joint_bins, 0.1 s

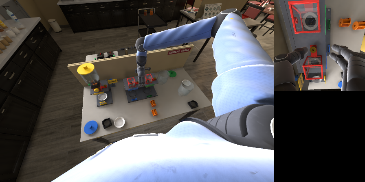R joints 93 41 -111 112 -72 -6 -13, 680 -205 243, 1 0 -100, -99 12 -1, 73, tips 0 -48 176, 15 49 177, -15 47 178. Torso joints 868. Base. Head -15 56. Camera 127 -23 931, 54 -14 -83, -26 -97 0

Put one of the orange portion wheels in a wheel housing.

130 134 126 138 128 126 128 137 128 128 128 128 128 128 128 128 128 125 128 128 128 128 128
